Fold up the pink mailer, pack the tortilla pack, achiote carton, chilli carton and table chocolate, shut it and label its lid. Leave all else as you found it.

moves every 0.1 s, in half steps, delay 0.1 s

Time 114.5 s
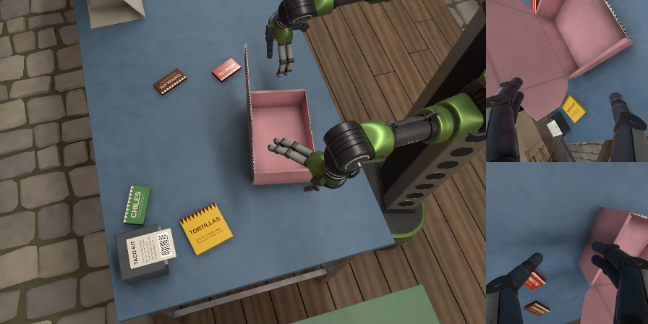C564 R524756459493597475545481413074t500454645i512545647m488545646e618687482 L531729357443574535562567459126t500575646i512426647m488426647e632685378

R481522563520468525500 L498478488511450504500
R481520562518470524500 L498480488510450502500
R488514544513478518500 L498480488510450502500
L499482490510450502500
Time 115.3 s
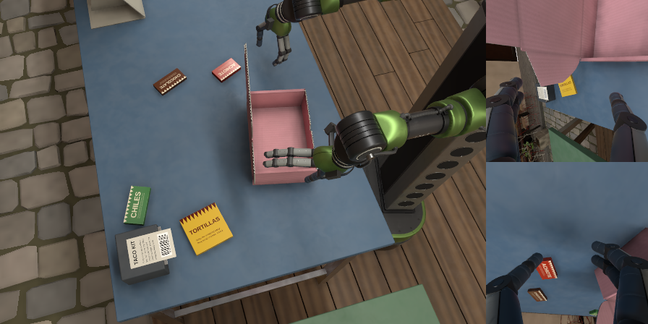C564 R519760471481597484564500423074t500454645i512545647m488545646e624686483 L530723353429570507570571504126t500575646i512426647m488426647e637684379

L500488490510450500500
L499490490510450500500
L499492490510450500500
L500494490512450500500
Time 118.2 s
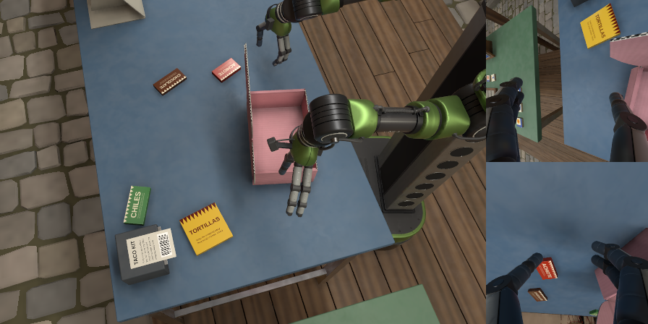C564 R519760472481597484564500423074t500454645i512545647m488545646e624686483 L528725341482584448481549585126t500575646i512426647m488426647e624686372

L496516488514452498500
L499518490514450498500
L496516488514450500500
L496518488514450500500
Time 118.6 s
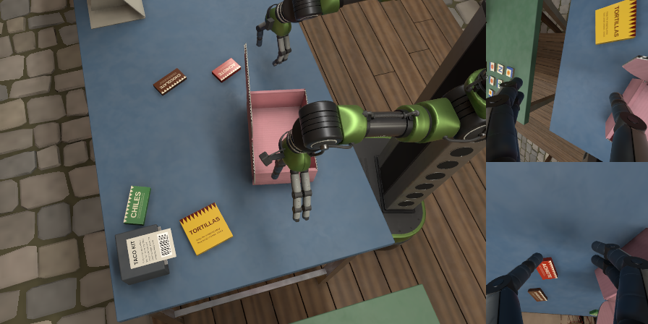C564 R519760472481597484564500423074t500454645i512545647m488545646e624686483 L528728340497588452459542581126t500575646i512426647m488426647e619687371

L496520488514452500500
L496522488514452500500
L496522488514452498500
L496522488514450498500
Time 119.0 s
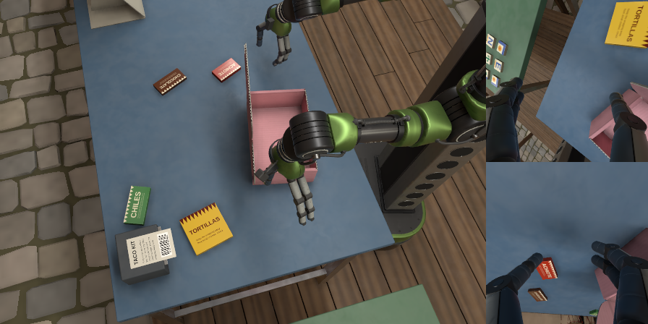C564 R519760472481597484564500423074t500454645i512545647m488545646e624686483 L527731338509591460439537570126t500575646i512426647m488426647e615687370

L494524489514452500500
L494526489516452500500
L494526487516452500500
L494526487516452500500
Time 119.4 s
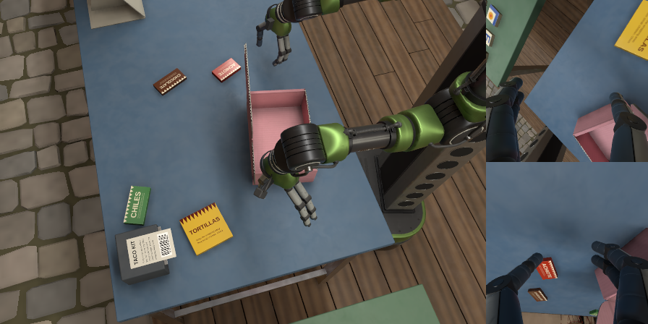C564 R519760472481597484564500423074t500454645i512545647m488545646e624686483 L526735336519594472422532554126t500575646i512426647m488426647e610687369

L496528486514452502500
L494528489514452502500
L494530489516452502500
L494532489516452502500
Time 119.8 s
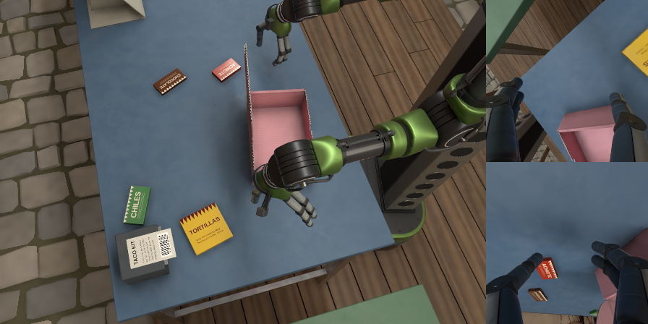C564 R519760471481597484564500423074t500454645i512545647m488545646e624686483 L526740334525596486410528534126t500575646i512426647m488426647e607686367

L494532489518452501500
L494534489518452501500
L494534489518452501500
L494536489517452504500
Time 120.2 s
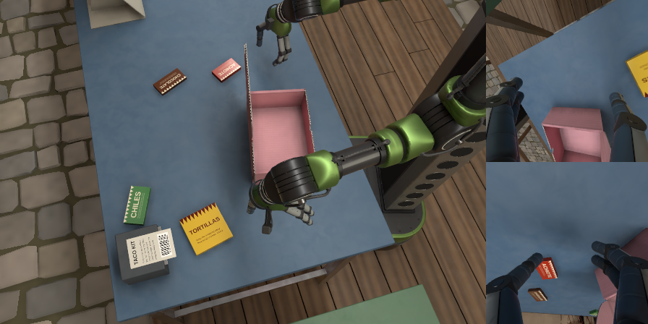C564 R519760471481597484564500423074t500454645i512545647m488545646e624686483 L524746333526596503404526512126t500575646i512426647m488426647e605686366

L492536489517452504500
L492538489517452504500
L493536491517454504500
L495526493512466502500
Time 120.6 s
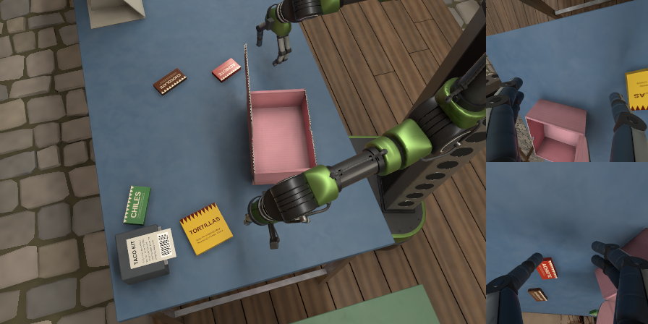C564 R519760471481597484564500423074t500454645i512545647m488545646e624686483 L523752331522596519404524488126t500575646i512426647m488426647e603686364

hold
hold
hold
L502500502
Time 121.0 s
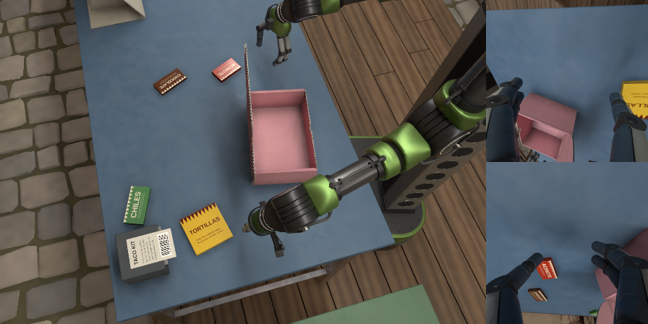C564 R519760471481597484564500423074t500454645i512545647m488545646e624686483 L522754331519595526405524478126t500575646i512426647m488426647e602686363

hold
B501500500
B508499502
B520498505
B532496508
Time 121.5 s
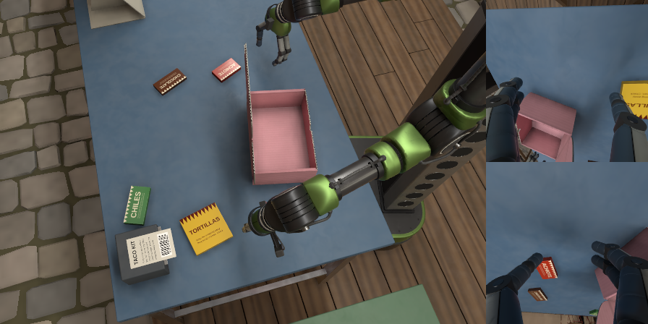C564 R518759471481597484564500423074t500454645i512545647m488545646e619686483 L521754331518595526405524478126t500575646i512426647m488426647e599686364

B542495511
B547495512
B546495511
B540495510
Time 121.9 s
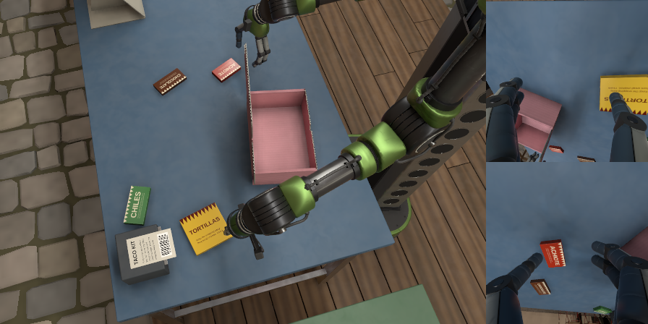C564 R497760469482597484566500425074t500454645i512545647m488545646e598686484 L504754329518595526406524475126t500575646i512426647m488426647e582686364

B529496508
B516498504
hold
hold
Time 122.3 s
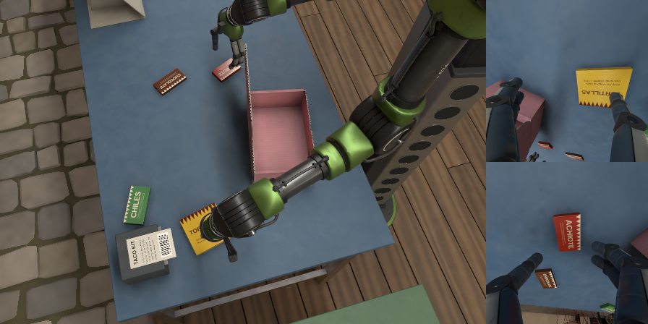C564 R485760468482597483568500426074t500454645i512545647m488545646e590686485 L495755327517595526407525473126t500575646i512426647m488426647e575686365

hold
hold
hold
hold
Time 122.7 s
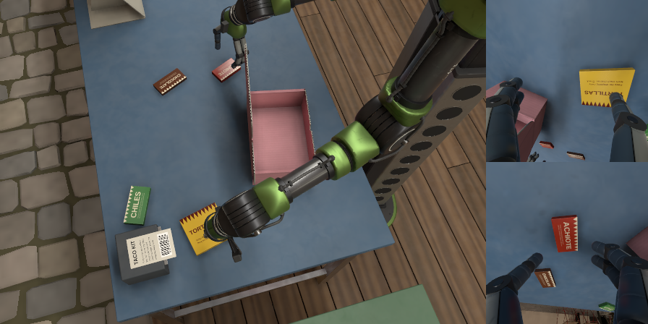C564 R486759467482597483568500426074t500454645i512545647m488545646e589686485 L497754327517595526407524473126t500575646i512426647m488426647e575686364

hold
hold
hold
hold
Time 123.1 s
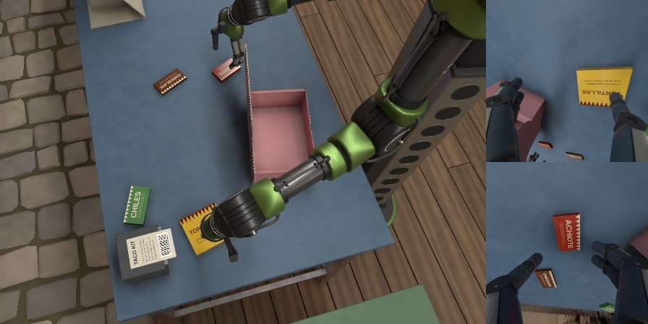C564 R485760468482597483568500426074t500454645i512545647m488545646e589686485 L496754327517595526407524473126t500575646i512426647m488426647e575686364

hold
hold
R499500496 L492502503499514504500
R499500494 L487502506497530509500
